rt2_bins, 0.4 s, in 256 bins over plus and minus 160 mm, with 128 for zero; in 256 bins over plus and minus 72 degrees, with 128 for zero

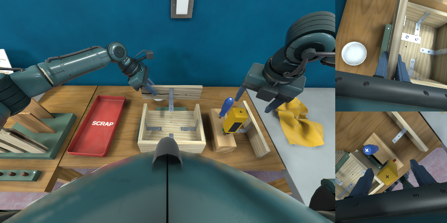R 378 -263 1038, 18 -11 -98, -53 -85 0, 79. L 532 55 943, 0 -57 -82, -100 1 -1, 15. Base. Head 0 52. Camera 105 0 1344, 62 0 -79, 0 -100 0

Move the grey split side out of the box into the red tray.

0 131 101 128 131 132 61 72 135 179 143 128 128 128 255 128 128 128 128 128
